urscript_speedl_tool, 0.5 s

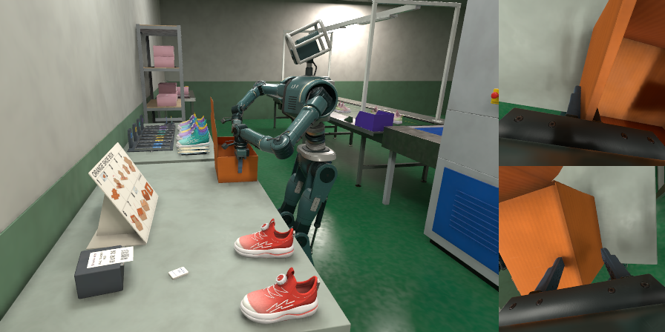R -81 442 1889, -5 85 -53, -15 52 84, 70. L -46 521 1593, -3 100 0, -17 0 99, 6. Base. Camera 587, 0 30 95, 100 -1 0

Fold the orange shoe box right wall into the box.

speedl(in_tool([-0.009, -0.077, 0.060, -0.34, 0.00, -0.05]), a=5) # right
rq_move(31) # right
speedl(in_tool([0.000, 0.000, 0.000, 0.00, 0.00, 0.00]), a=5) # left
rq_move(255) # left
set_base([0.000, 0.000, 0.000])
